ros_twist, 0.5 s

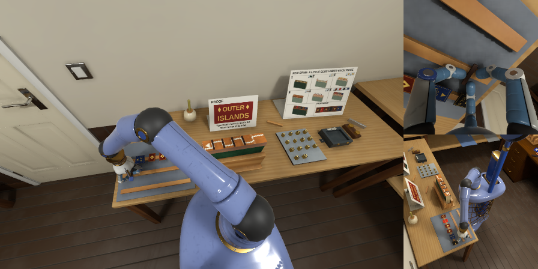R 387 441 817, 0 3 -100, 2 100 3, 20, tips 0 -18 132, 16 10 133, -16 9 133. Base. Head -10 54. Camera 12 138 1597, 58 -10 -81, -18 -98 0

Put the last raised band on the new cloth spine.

twist: {linear: {x: 0.000, y: 0.000, z: 0.000}, angular: {x: 0.00, y: 0.00, z: 0.00}}
gripper: {position: 0.005}
thumb: {thumb_x: 0.000, thumb_y: 0.013, thumb_z: -0.004}
index: {index_x: -0.017, index_y: -0.009, index_z: -0.006}
middle: {middle_x: 0.015, middle_y: -0.007, middle_z: -0.005}
cmd_vel: {linear: {x: 0.000, y: 0.000}, angular: {z: 0.000}}
head: {pan: 0.00, tilt: 0.00}
